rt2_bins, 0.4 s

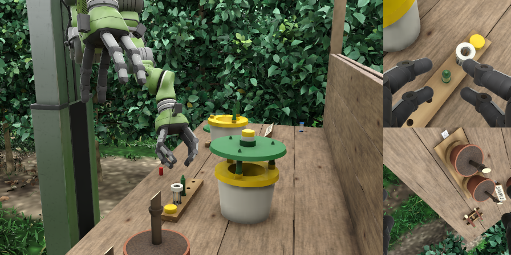R 343 -655 353, 19 -32 -93, 76 -55 34, 126, tips 18 -74 147, 18 74 147, -18 74 147, -18 -74 147. L 413 -363 112, 33 -54 -77, -85 -52 0, 32, tips 18 24 146, 18 -24 146, -18 -24 146, -18 24 146. Base. Camera 610 -1312 453, -17 95 -25, 99 17 0

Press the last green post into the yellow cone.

0 128 128 128 128 128 128 0 128 128 128 128 128 128 128 128 128 128 128 128 129 128 102 128 128 128 191 128 128 128 128 128 128 128 128 128 128 128 128 128 128 128
